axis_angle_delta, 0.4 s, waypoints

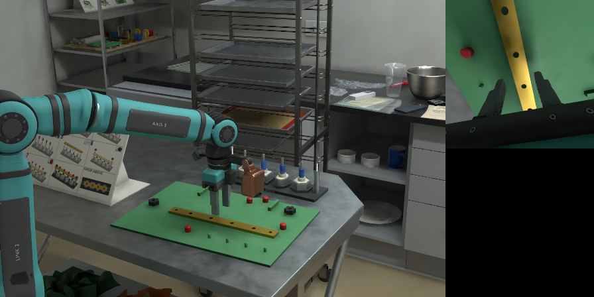R 631 -8 61, 0 0 -100, 89 45 0, 48. Camera -188 -1311 799, 50 79 -35, 84 -55 -3

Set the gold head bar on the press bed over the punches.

position: 0.0 0.2 -3.7; rotation: -0.84 0.55 0.01 0.5
